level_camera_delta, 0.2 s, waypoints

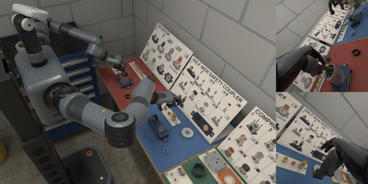R 162 863 751, 32 94 10, 91 -34 24, 78, tips 17 -1 123, 28 94 125, 6 94 125, -13 40 67. L -108 913 1104, 36 92 17, -92 33 19, 0, tips 19 -45 121, 25 -59 122, 6 -44 75, -13 -40 67. Base. Camera 1861, 0 71 70, 100 0 0

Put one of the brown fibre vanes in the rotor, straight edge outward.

R500500500501498500501t500500500i500500500m500500500r500500500 L498503498504497492501t503491496i499506498m500500500r500500499 B500500500
